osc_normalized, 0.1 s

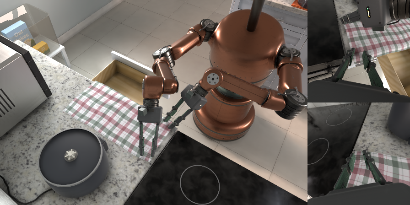R 1005 -81 940, 66 35 -67, 47 -88 -1, 31. L 835 -78 940, 63 -33 -70, -47 -88 0, 31. Camera 1342 188 1817, -50 -35 -79, -56 83 -1

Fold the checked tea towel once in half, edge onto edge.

[0.000, 0.000, 0.000, -0.005, -0.005, 0.000, 0.68, 0.000, 0.000, 0.000, -0.001, -0.006, 0.000, 0.68]
